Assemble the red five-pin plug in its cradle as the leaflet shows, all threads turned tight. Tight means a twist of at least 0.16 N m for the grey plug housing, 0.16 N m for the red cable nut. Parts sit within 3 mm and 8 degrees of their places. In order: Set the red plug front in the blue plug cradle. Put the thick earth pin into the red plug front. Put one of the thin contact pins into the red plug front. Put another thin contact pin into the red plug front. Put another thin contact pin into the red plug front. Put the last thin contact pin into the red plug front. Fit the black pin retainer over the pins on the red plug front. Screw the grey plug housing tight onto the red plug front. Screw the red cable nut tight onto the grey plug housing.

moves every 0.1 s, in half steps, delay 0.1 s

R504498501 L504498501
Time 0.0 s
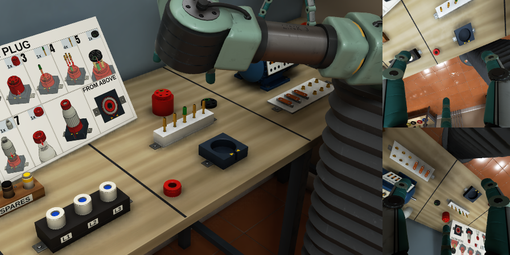C532 R567607549500600500434500425142t500418647i571541647m429541647e612560601 L506607487500600500566500575142t500582647i571459647m429459647e504566419

B500500503
B500499511
B499499523
B499498536
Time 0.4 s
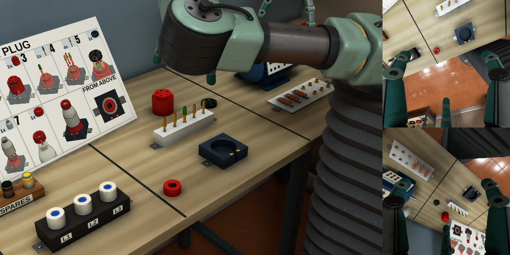C532 R565607547500600500436500423142t500418647i571541647m429541647e609560600 L506607483500600500564500577142t500582647i571459647m429459647e506566415

L503496497 B499498547
B499497557
B498497565
B498496572
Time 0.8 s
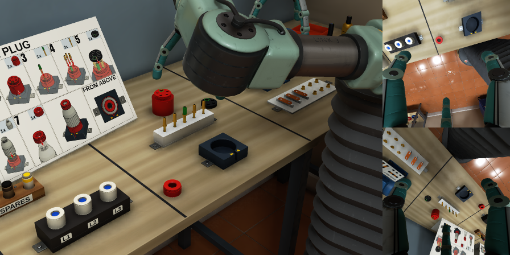C532 R558607538500600500447500415142t500418647i571541647m429541647e597560597 L508607467500600500553500585142t500582647i571459647m429459647e515566402

B498496578
B498496582
B498496583
B498496583
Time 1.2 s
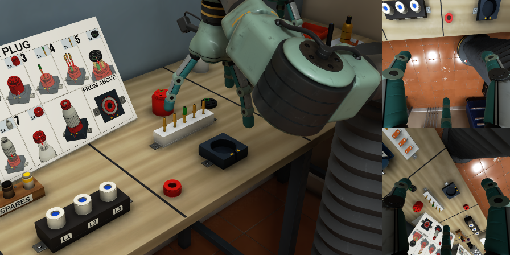C532 R548607518500600500470500405142t500418647i571541647m429541647e568560584 L517607436500600500530500595142t500582647i571459647m429459647e543566373

B498496581
R502498501 B498496578
B498496572
B499497565
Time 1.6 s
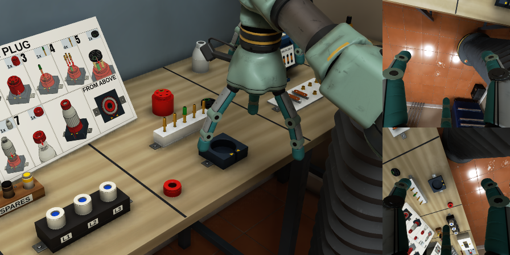C532 R543607499500600500492500400142t500418647i571541647m429541647e548560567 L531607412500600500508500600142t500582647i571459647m429459647e570566357

B499497556
B499498546
B499498535
B499499523
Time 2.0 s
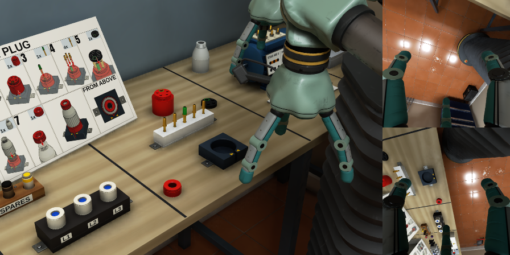C532 R542607486500600500506500400142t500418647i571541647m429541647e538560555 L542607399500600500494500600142t500582647i571459647m429459647e589566350

B500499511
hold
hold
hold
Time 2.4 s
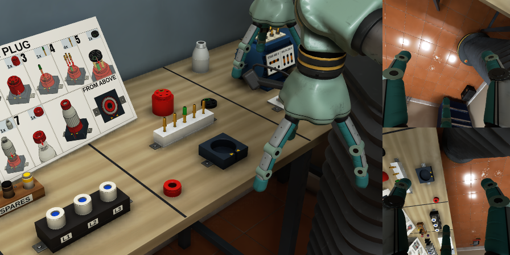C532 R542607485500600500508500400142t500418647i571541647m429541647e536560554 L544607398500600500492500600142t500582647i571459647m429459647e591566349

hold
hold
R487512527500490500500t500502500i498499500m502499500
R467528553500478500500t500511500i491495500m509495500
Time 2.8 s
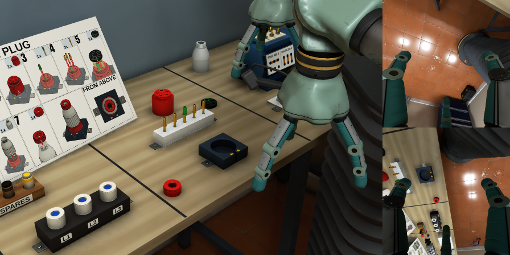C532 R542607485500600500508500400142t500418647i571541647m429541647e536560553 L544607398500600500492500600142t500582647i571459647m429459647e591566349

R443548585500466500500t500512500i490494500m510494500
R430560603498456501500t500511500i491495500m509495500
R422568614498452501500t500507499i491495499m509495499
R421570616499450502500t500506500i491495500m509495500
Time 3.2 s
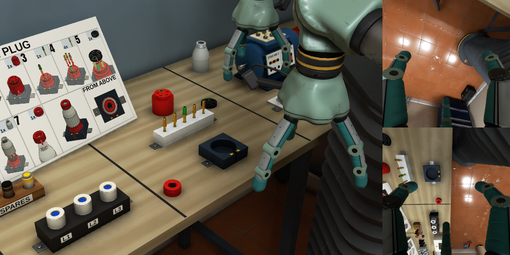C532 R534614496500600500525500403122t500431647i560535647m440535647e538563564 L544607398500600500492500600142t500582647i571459647m429459647e591566349

R421570616501450502500t500505500i491495500m509495500
R421570616501448502500t500506500i490494500m510494500
R419570617501448502500t500507500i490494500m510494500
R419572617501448502500t500508500i490494500m510494500
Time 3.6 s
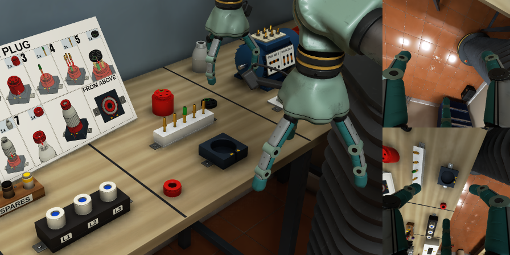C532 R520626516500600499552499415097t500440647i547527647m453527647e545569582 L544607398500600500492500600142t500582647i571459647m429459647e591566349

R418572619501448502500t500508500i496498500m504498500
R420572619500448500500t500508500i496498500m504498500
R420572619500448500500t500508500i497498500m503498500
R421572616501450502500t500508500
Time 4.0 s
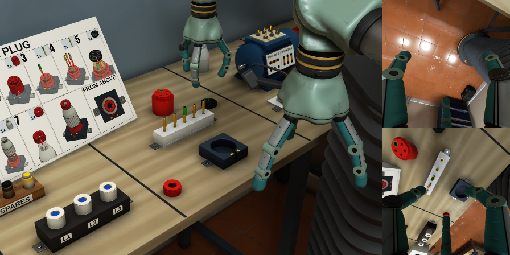C532 R507638534501600499573499432082t500449647i541524647m459524647e550574590 L544607398500600500492500600142t500582647i571459647m429459647e591566349

R421574616501450502500t500506499i487493498m513493498
R421574614501448502500t500502500i499499500m501499500
R421576614501448502500t500510499i489494498m511494498
R424578611501448502500t500500501i505503501m495503501
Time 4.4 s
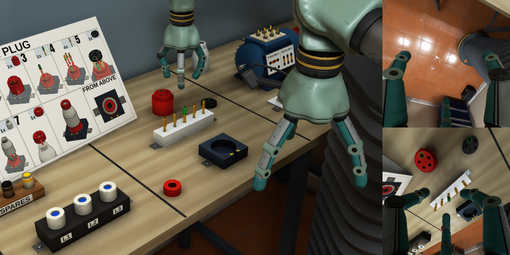C532 R494650551501600499589499454067t500456646i535520646m465520646e551579593 L544607398500600500492500600142t500582647i571459647m429459647e591566349

R433574598501454502500t500499500
R446564580501462502500
R467544551501474502500
R483524528
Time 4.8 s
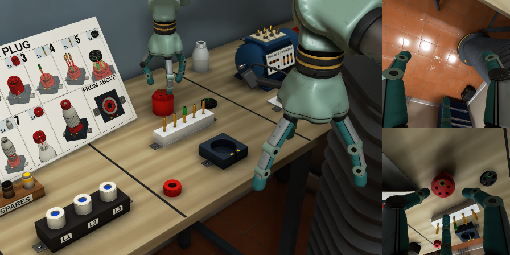C532 R485660565501600499597499474074t500455646i539522647m461522647e549585590 L544607398500600500492500600142t500582647i571459647m429459647e591566349

hold
hold
hold
hold
hold
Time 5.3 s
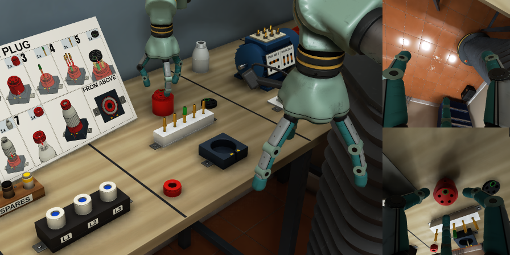C532 R484662566500600499597500477074t500455646i539523647m461523647e549586590 L544607398500600500492500600142t500582647i571459647m429459647e591566349

hold
R504496499
R506494498
hold
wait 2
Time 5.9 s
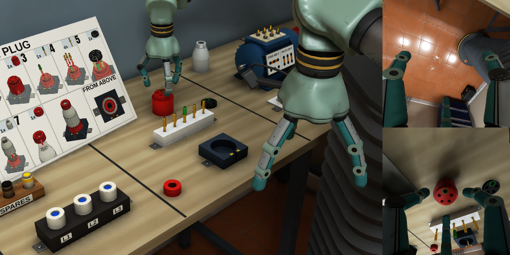C532 R484661566500600499597500477074t500455646i539523647m461523647e549586590 L544607398500600500492500600142t500582647i571459647m429459647e591566349

hold
R502514501
R502534499
R502554499
R502560499t500504500i496498499m504498499
R502546499t500505500
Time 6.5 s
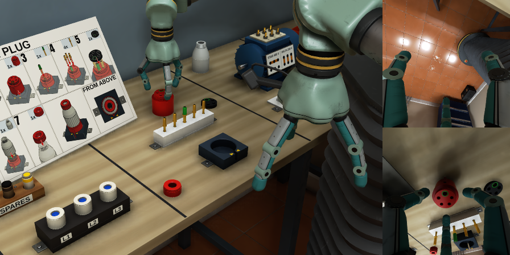C532 R484667566500600499597499477074t500455646i539523647m461523647e548590589 L544607398500600500492500600142t500582647i571459647m429459647e591566349

Rt500505500i496497500m504497500
R502510501t500505500i496497500m504497500
Rt500505500i496498500m504498500
Rt500501500i499500500m501500500
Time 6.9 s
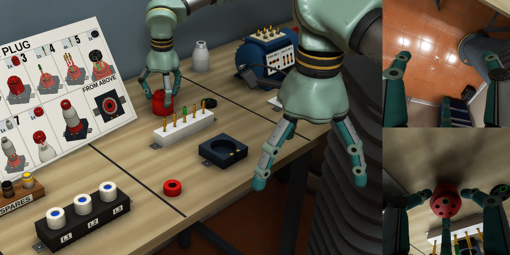C532 R484672566500600499597500477063t500461647i534519646m466520646e548592588 L544607398500600500492500600142t500582647i571459647m429459647e591566349

Rt500509498i488494497m512493497
Rt500521493i474485489m527484489
R504492499500496500500t500531487i463478479m538477479
R504470499500478500500t500528489i467481483m534480482
R507444494500452500500t500525491i470483486m531482485
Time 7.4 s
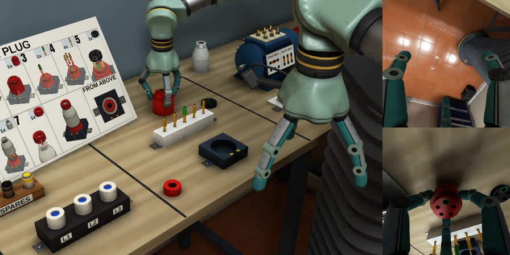C532 R484672566500600499597499478056t500464646i531518645m469518646e548591588 L544607398500600500492500600142t500582647i571459647m429459647e591566349

R511418487501422502500t500522492i473484488m528483487
R520406476501396502500t500521493i474485489m526484488
R531406462500380500500t500520493i476486490m525485489
R542414450500372500500t500519494i476487491m524485490
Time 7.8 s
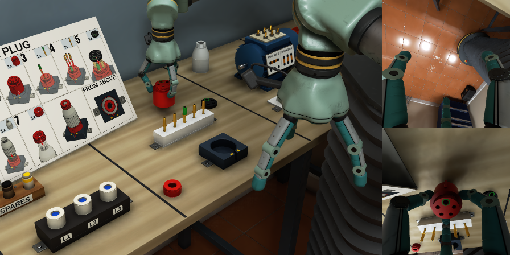C532 R485660564500600500598500517056t500464646i531518646m468518646e549583591 L544607398500600500492500600142t500582647i571459647m429459647e591566349

R551428438500368500500i477487491
R556440428500368500500
R563454422500368500500
R566464419502368499500
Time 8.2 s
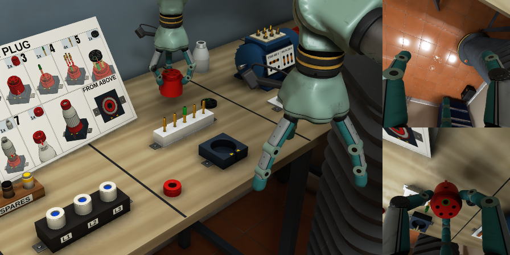C532 R492650554500600500565500576057t500464646i531518646m468518646e551575592 L544607398500600500492500600142t500582647i571459647m429459647e591566349

R567474416500368500500
R567480414500368500500t500518494i478487491m524487490
R567490414499368498500
R566496412499368498500
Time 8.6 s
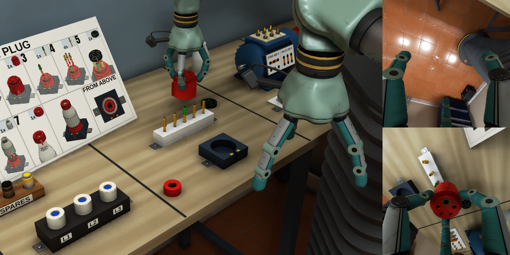C532 R501646543500600500509500600057t500464646i531518646m468517646e551572591 L544607398500600500492500600142t500582647i571459647m429459647e591566349

R567504414499368498500
R567508414500368500500
R567516416500368500500
R567522416500368500500
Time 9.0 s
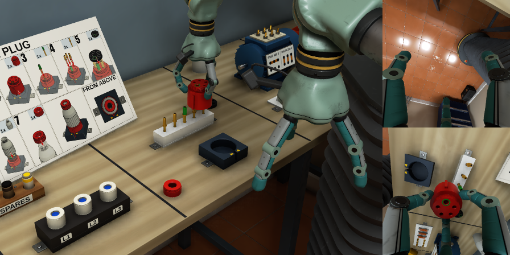C532 R512647528500600500436500577057t500464646i531518646m468518646e547569585 L544607398500600500492500600142t500582647i571459647m429459647e591566349

R564532419499370498500
R561540422499372498500
R551552438499382498500
R539558454500398500500
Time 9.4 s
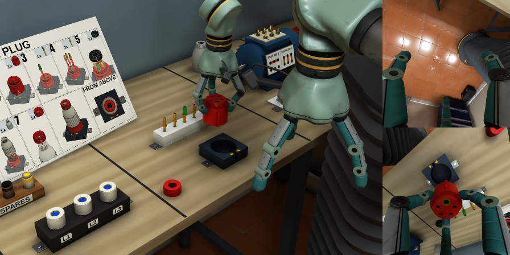C532 R520651517500600501404500527057t500464646i531518646m468518646e543569579 L544607398500600500492500600142t500582647i571459647m429459647e591566349

R524546474498430501500
hold
hold
R504500501
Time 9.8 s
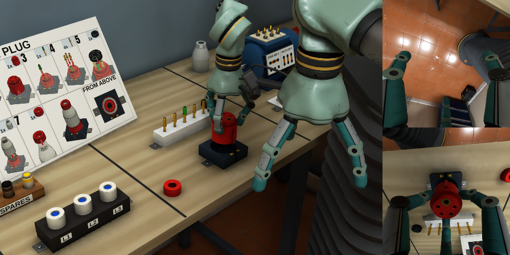C532 R524659511500600500402500481057t500464646i531518646m468518646e540572573 L544607398500600500492500600142t500582647i571459647m429459647e591566349

hold
hold
R502498501500500500500
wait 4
R501496504
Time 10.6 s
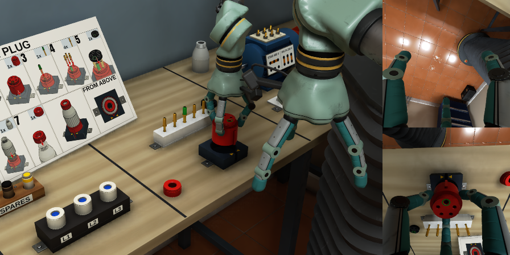C532 R525659511500600500402500480057t500464646i531518646m468518646e540572573 L544607398500600500492500600142t500582647i571459647m429459647e591566349

hold
hold
R503498503
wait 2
R502508501500496500500
R502520499500494500500
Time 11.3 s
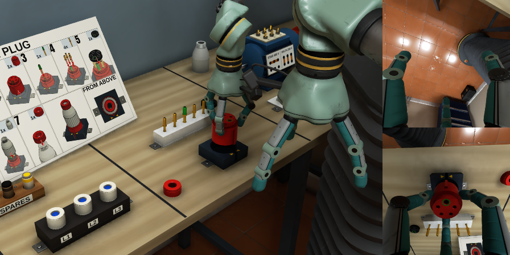C532 R525659511500600500402500480057t500464646i531518646m468518646e540572574 L544607398500600500492500600142t500582647i571459647m429459647e591566349

R502526499
R502528499
R500526500
R502528501
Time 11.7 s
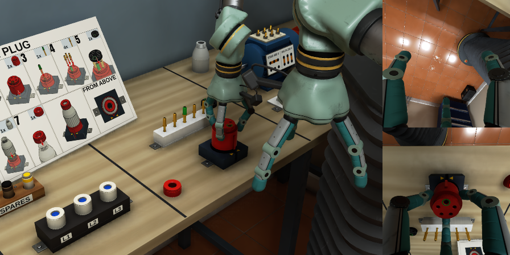C532 R525664511500600500403500478057t500464646i531518646m468518646e540575573 L544607398500600500492500600142t500582647i571459647m429459647e591566349

R502532501
R502536501
R502528501
hold
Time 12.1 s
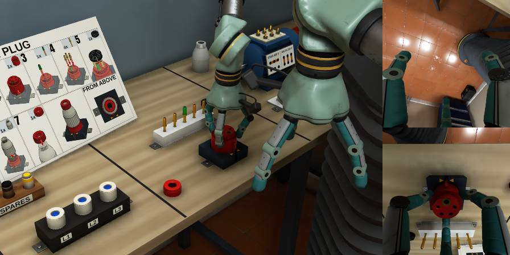C532 R525669511500600500403500478057t500464646i531518646m468518646e539579572 L544607398500600500492500600142t500582647i571459647m429459647e591566349

hold
hold
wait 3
Rt500509498i488493497m513493496
Rt500501500i499500500m501500500
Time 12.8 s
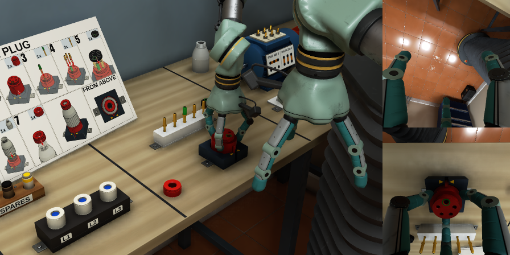C532 R525670511500600500403500478057t500464646i531518646m468518646e539579572 L544607398500600500492500600142t500582647i571459647m429459647e591566349

Rt500498500i501501500m499501500
Ri501501500m499501500
hold
hold
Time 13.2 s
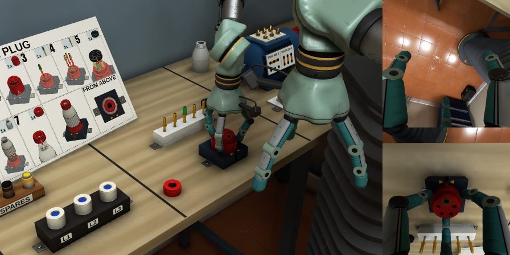C532 R525670511500600500403500478062t500461646i533519646m466519646e539579572 L544607398500600500492500600142t500582647i571459647m429459647e591566349

R502484501t500497500i502501500m497501500
R502460501i503502500
R498440507500506500500t500507500i501500500m507496500
R490430515500518500500t500511500m510495500
R472434533500538500500t500511500i500500501m510495500
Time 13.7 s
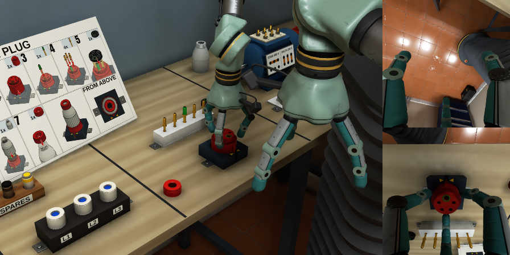C532 R524665511500600500402500479061t500463646i535520646m467518646e540575573 L544607398500600500492500600142t500582647i571459647m429459647e591566349

R452442557500560500500t500511500m510494500
R431456578500576500500t500511500m510494500
R418468592500586500500t500511501m510494501
R413480596500588500500t500505498i489493497m508496497
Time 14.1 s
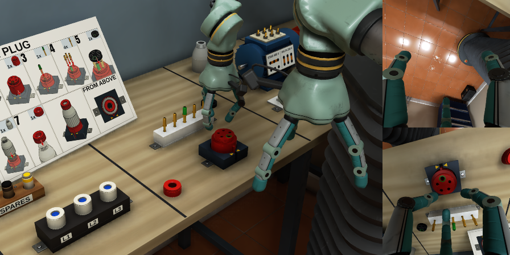C532 R517657519500600500400500509043t500477646i535521647m479512647e544571580 L544607398500600500492500600142t500582647i571459647m429459647e591566349

R415490595500588500500t500516492i470483489m522487487
R425502586500580500500t500502500i494497500m502499500
R441512569501566502500i496498502
R460516549501546502500t500493504i500500504m491505506
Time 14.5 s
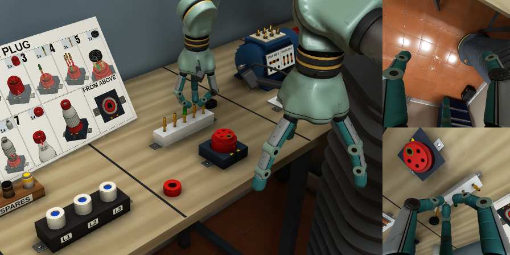C532 R505655531501600500412501547009t500489642i517510642m494503640e546573584 L544607398500600500492500600142t500582647i571459647m429459647e591566349

R481512526501528502500t500509496i485491494m512493493
Rt500499501i499499501m498501501
Ri498499501
Rt500499501i500500501m498501501
